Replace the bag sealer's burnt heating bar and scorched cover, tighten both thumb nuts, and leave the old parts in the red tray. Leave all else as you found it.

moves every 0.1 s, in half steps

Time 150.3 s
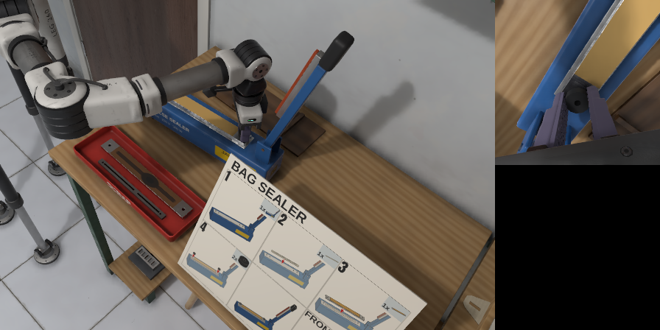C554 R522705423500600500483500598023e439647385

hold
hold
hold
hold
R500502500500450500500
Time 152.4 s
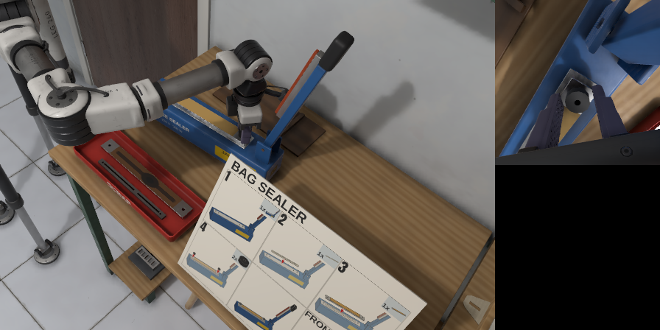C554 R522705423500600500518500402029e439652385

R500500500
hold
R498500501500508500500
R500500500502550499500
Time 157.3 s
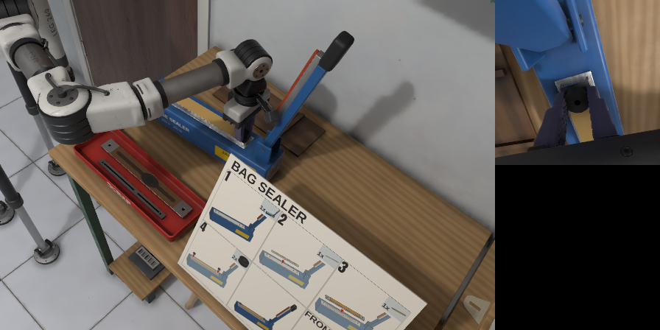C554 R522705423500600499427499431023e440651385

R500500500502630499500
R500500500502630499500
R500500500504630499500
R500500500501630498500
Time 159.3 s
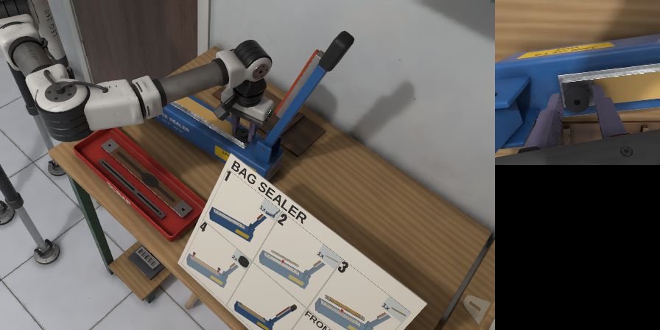C554 R522705423500600500408500540034e439649385

R500500500498370501500
R500500500498370501500e498512499
R500500500500372500500
R500500500500372500500
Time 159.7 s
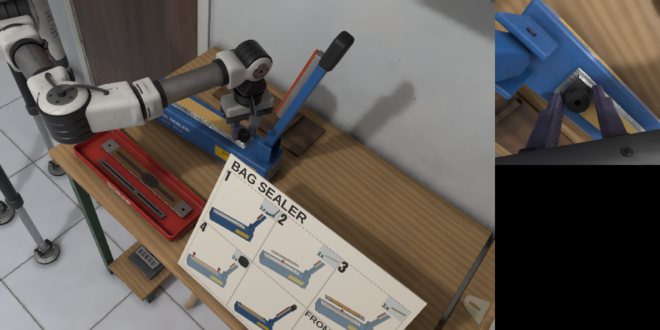C554 R522705423500600500412500453034e439651385

R500498500500370500500
R500500500498370501500
R500500500498370501500
R500502500498380501466
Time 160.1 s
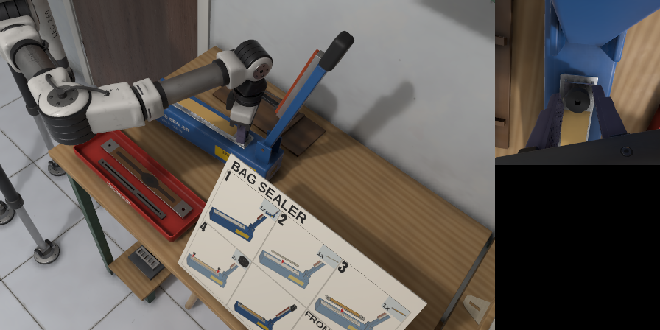C554 R522705423500600500482500402034e440651385

R500500500500420500500
hold
hold
R500500500500500500500
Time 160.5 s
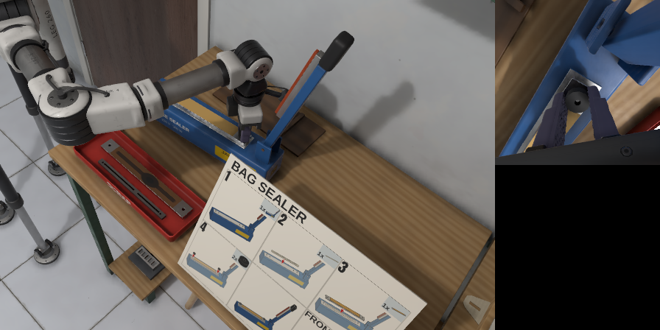C554 R522705423500600500517500401023e440652385

hold
hold
hold
R500500500500550500500
R500500500500600500500
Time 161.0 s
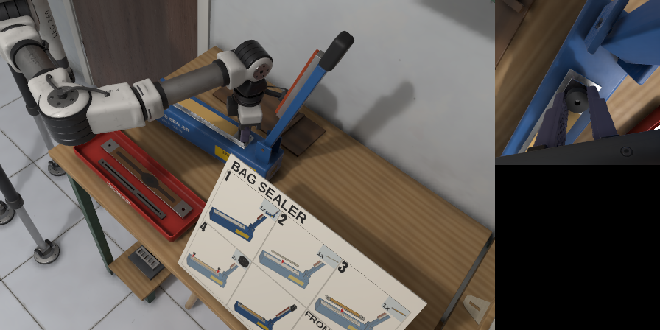C554 R522705423500600500507500400023e440651385

R500500500502628499500e495500497
R500500500502628499500
R500500500502630499500
R500500500502630499500
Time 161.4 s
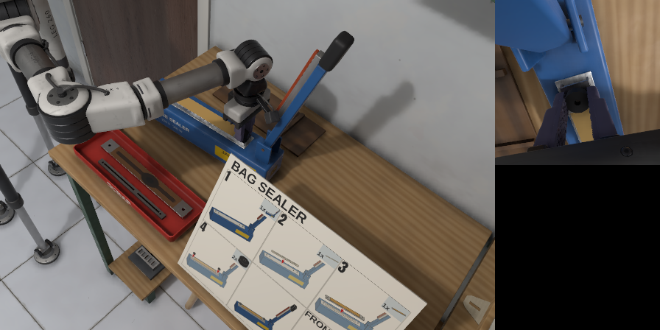C554 R522705423500600500427500432023e440651385

R500500500502630499500
R500500500502628499500e495500497
R500500500502628499500
R500500500502630499500
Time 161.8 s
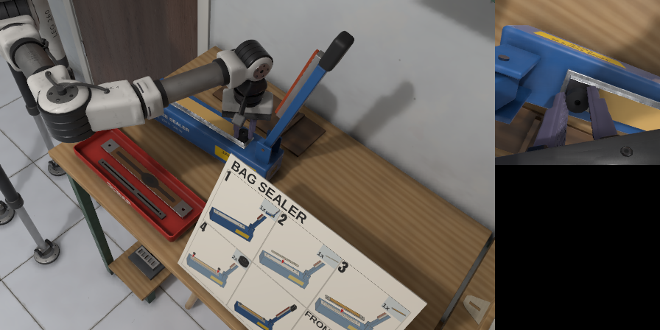C554 R522705423499600499401500514023e440650385

R500500500502630499500
R500500500502630499500
R500500500501630498500
R500500500501622498511e498498499
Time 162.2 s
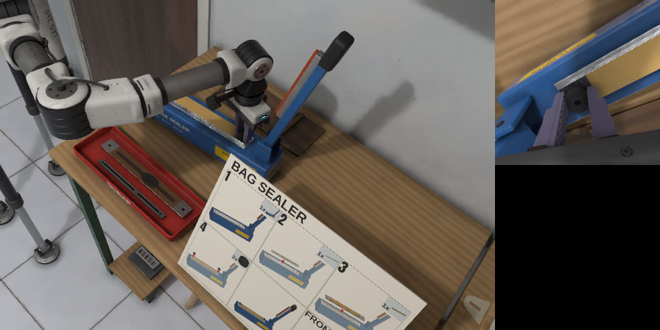C554 R522705423499600500450500586023e439648385

R500500500502580499500
hold
hold
R501500502499492498500
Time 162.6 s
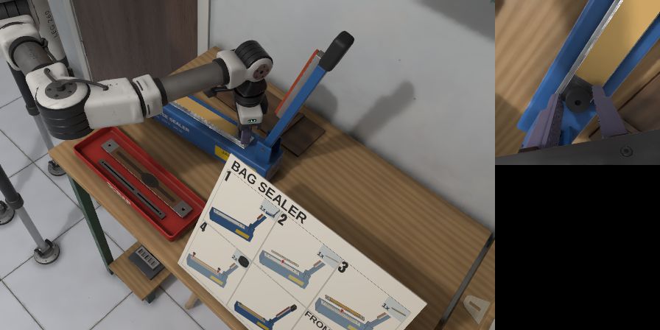C554 R522705423500600500483500598034e439648385

R501500502499450498500
R500500500500404500500
R499500498498376501500
R500502500498372501500
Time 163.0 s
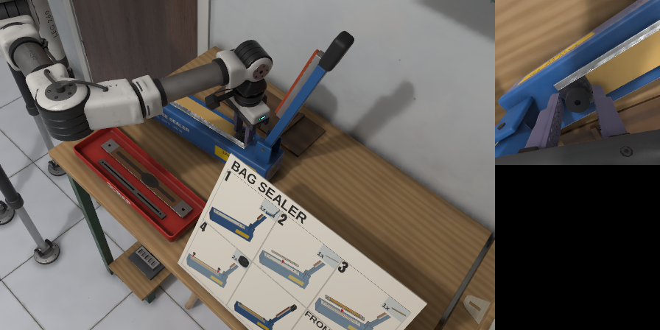C554 R522705423500600500434500575034e439649385

R501502502500370500500
R500500500500370500500
R500500500500370500500
R500500500498372499500
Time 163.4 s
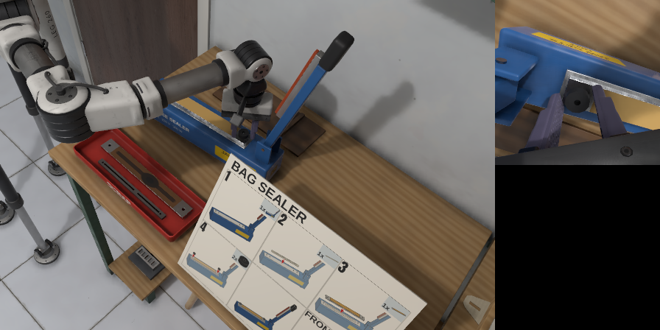C554 R522705423500600500400500495034e439650385

R500500500498372499500
R500500500498370501500
R500500500500370500500
R500500500500370500500
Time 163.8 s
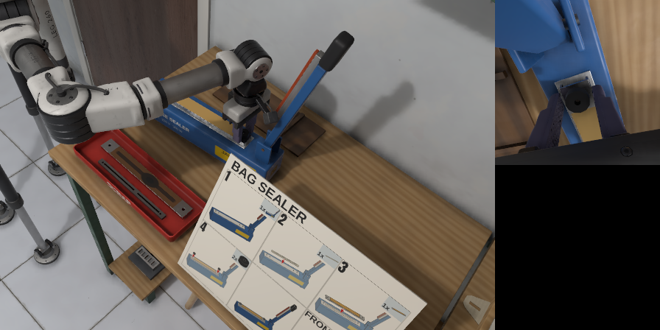C554 R522705423500600500441500419034e439651385

R500500500500372500500
R500500500498380501466
R500500500498420501500
hold
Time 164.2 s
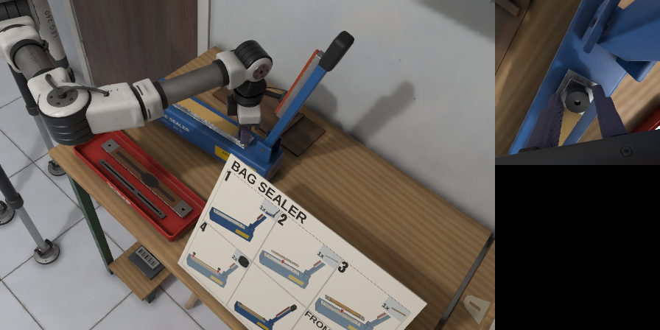C554 R522705423500600500515500401034e439651385

R500500500500494500500
hold
hold
R500500500500508500500
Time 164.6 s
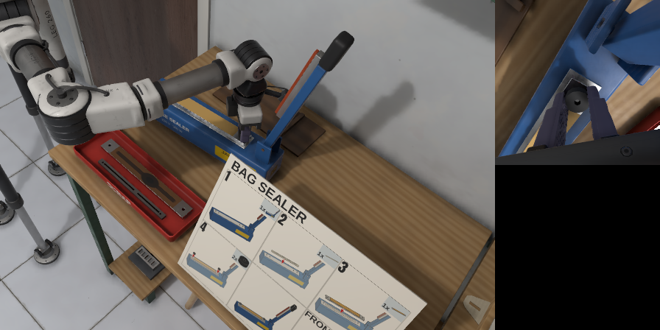C554 R522705423500600500517500401023e440651385

R500500500502550499500e502508499
R500500500502596499500
R500500500502624499500
R500500500502628499500
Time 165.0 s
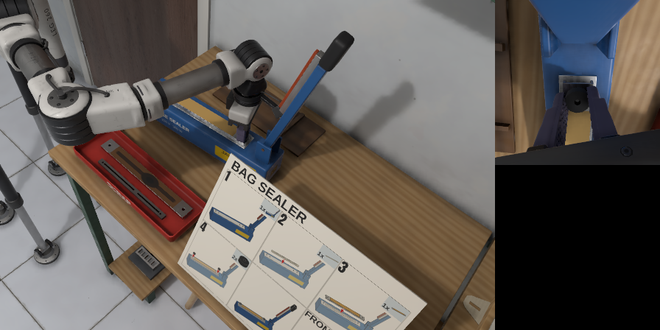C554 R522705423500600500454499411023e440652385

R500500500502630499500
R500500500502630499500
R500500500502630499500
R500500500502628499500
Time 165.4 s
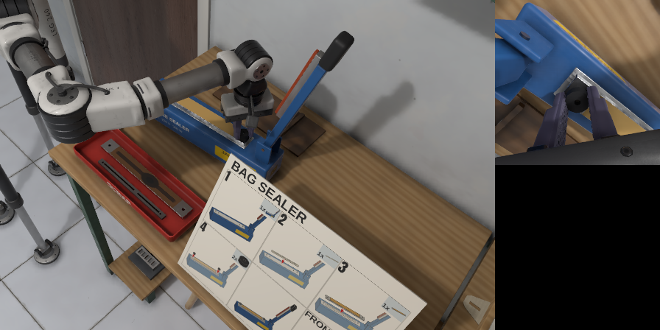C554 R522705423500600500402499481023e440650385

R500500500502630499500
R500500500502630499500
R500500500502630499500
R500500500502628499500
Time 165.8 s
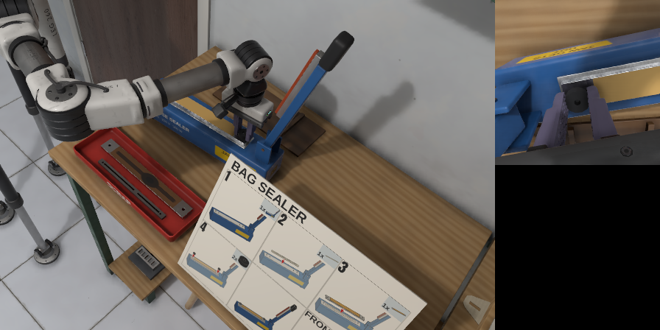C554 R522705423500600500424500565023e439649385

R500500500500630500500e498498501
R500500500502622499511
R500500500502580499500
hold
